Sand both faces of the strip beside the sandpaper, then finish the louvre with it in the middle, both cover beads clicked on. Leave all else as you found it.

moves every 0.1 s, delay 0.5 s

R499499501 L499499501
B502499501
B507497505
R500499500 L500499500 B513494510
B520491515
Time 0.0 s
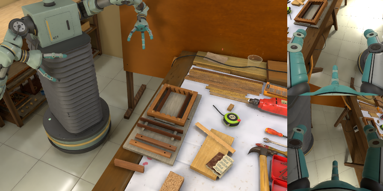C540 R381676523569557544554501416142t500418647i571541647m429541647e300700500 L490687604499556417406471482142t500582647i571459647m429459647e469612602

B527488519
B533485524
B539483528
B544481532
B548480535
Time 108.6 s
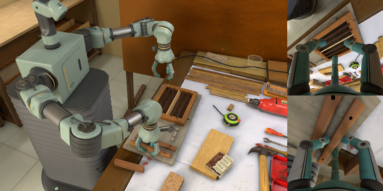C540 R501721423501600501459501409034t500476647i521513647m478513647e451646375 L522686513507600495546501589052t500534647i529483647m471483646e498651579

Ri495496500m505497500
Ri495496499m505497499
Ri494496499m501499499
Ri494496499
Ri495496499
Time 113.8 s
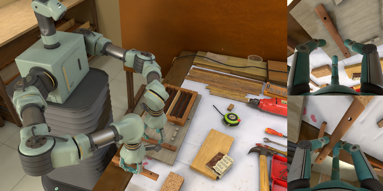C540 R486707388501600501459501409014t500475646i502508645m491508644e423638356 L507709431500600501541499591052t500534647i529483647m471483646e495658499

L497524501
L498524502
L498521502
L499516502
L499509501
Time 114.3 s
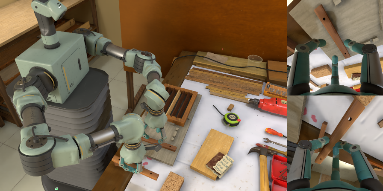C540 R486707389501600501459501409014t500475646i502508645m491508644e423638356 L507710431500600501541499591052t500534647i529483647m471483646e495658500

hold
hold
Lt500495500i497502501m503502501
Li496502501
Lt500495500i496502500m504502500
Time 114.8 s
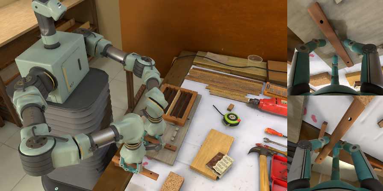C540 R486707389501600501459501409014t500475646i502508645m491508644e423638356 L507720431500600501541499591052t500534647i529483647m471483646e494665500

Lt500495500i494503500m505503500
Lt500495500m505503500
Lt500495500i495503500m505502500
Lt500495500i495503500m505503500
Lt500499500i495503500m505503500
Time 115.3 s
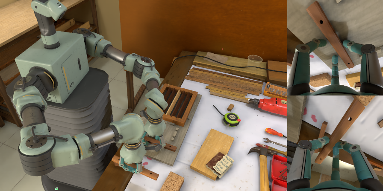C540 R486707389501600501459501409014t500475646i502508645m491508644e423638356 L507721431500600501541499591048t500530647i529484647m472484647e494666500

Li495503500m500501500
Lt500500499i494503499m500500499
Li494504499
hold
Li495503500
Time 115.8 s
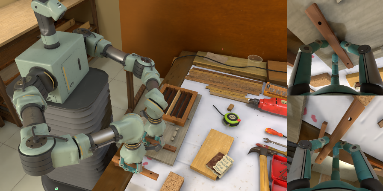C540 R486707389501600501459501409014t500475646i502508645m491508644e423638356 L507721431500600501541499591036t500524647i524486647m477487647e494666500

Li495503500
Li495504500
Lt500496499i495504498m503502499
Lt500487495i485510491m514508494
Lt500480491i476515485m522513488
Lt500478489i477516484m521514487
Lt500478490m515513490
Lt500477489i488516489m510513492
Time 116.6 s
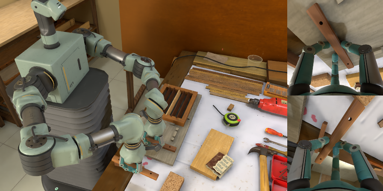C540 R486707389501600501459501409014t500475646i502508645m491508644e423638356 L506721431500600501541499591032t500526647i518489648m478487646e494666500

hold
Lt500478490m509514492
hold
Li489517489m509515492
hold
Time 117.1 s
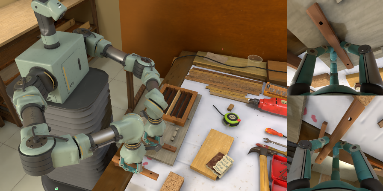C540 R486707389501600501459501409014t500475646i502508645m491508644e423638356 L507721431500600501541499591016t500524646i505490642m492490642e494666500

L500499502i490518489
L500491502
L500481503m508516492
L501467505
R500498503 L503459511t500477489i491519490
R503498511 L509465526
R508499522 L515478541
R515500537500499500500 L520490553i492519490m507516492
R521500549 L522496557
R524500557 L522498557
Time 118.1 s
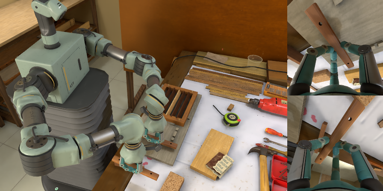C540 R486707388501600501459501409014t500475646i502508645m491508644e423638356 L507714432500600501541499591016t500524646i505490642m492490642e495662500

R525501559500499499500 L522499556
R525500560499499499500 L521498556i494519490m506516492
R524501559 L522498557
R524500560500499499500 L522498557
R525501560500499499500 L522499557
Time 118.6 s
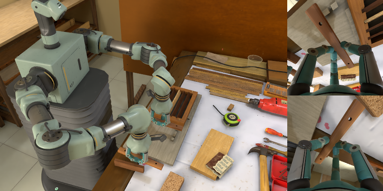C540 R492708402500600501460501408014t500475646i502508645m491508644e432638361 L515707451501600501541499591015t500524646i504491643m491491642e502657518

R525501560 L522498556i495520491m505516493
R525501560500499500500 L522498556
R524500558 L522498556
R523500555500499499500 L521499556
R518500544 L520499554t500476488i496520491m504516493
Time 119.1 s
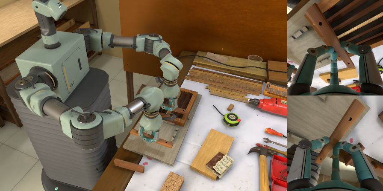C540 R504708429501600500461500408014t500475646i502508645m491508644e452639378 L526707477500600501541499591015t500524646i504491643m491491642e506656541

R513500532500499499500 L519501550
R506499517 L515504538i497521491
L509508524
R499499500 L503507511
Li498521492m503517494
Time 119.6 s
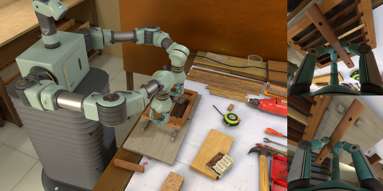C540 R516709455501600499463500407014t500475646i502508645m491508644e468640401 L537707502500600501541499591015t500524646i504491643m491491642e504655562

hold
hold
hold
hold
L499498498
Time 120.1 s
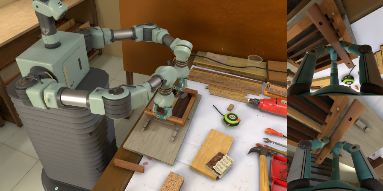C540 R519710462501600499463500407014t500475646i502508645m491508644e471641410 L542710516500600501541499591015t500524646i505491643m491491642e501655573

R498498498 L498498497
L498498497
hold
R499499499
R499499499
hold
R500499502 L500498502
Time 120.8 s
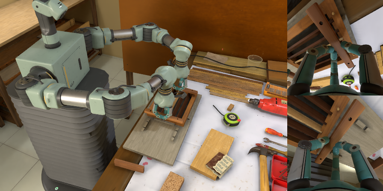C540 R519710462501600499463500407014t500475646i502508645m491508644e471641409 L542710516500600501541499591015t500525646i505491643m492491642e501655573

R503499508499500500500 L502498508501500499500
R505500514 L504499515501500498500
R507500517498500501500 L504500518
R506502515 L503502516501501498500i498520493m502517494
R503504509 L502504509
R500505502 L500505503
